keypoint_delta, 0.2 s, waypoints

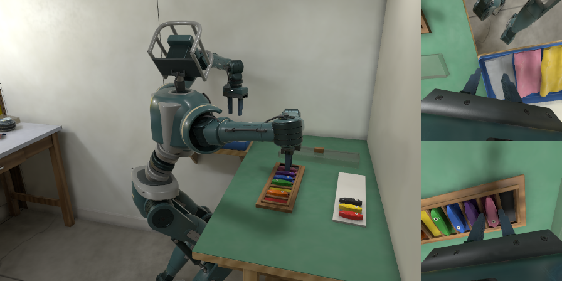R 297 616 1288, 0 100 0, 36 0 93, 30. L 102 469 1574, 0 100 -1, -76 0 66, 45. Base. Camera 658, -1 36 93, 100 3 0

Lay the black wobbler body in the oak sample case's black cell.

R502481498 L500500500 B500500500
